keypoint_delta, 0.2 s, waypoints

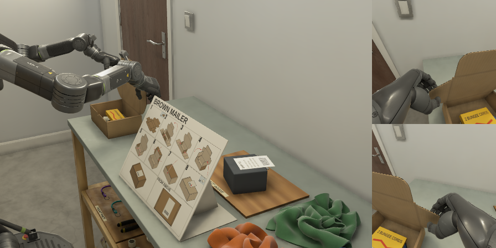R -172 581 1650, -27 82 50, 88 0 47, 22, tips 15 29 124, 21 65 125, 4 66 125, -12 68 122, -27 70 109. L -321 580 1914, 32 82 -49, -84 0 -55, 19, tips 16 -32 123, 21 -65 125, 4 -66 125, -13 -68 122, -27 -70 109. Base. Camera 1571, 0 39 92, 100 1 0

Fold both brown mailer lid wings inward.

R500500500497500498505500502t500498501i500502500m500501500r500500500l500500500 L499499500494500496506500504t500505501i500498501m500499500r500500500l500500500
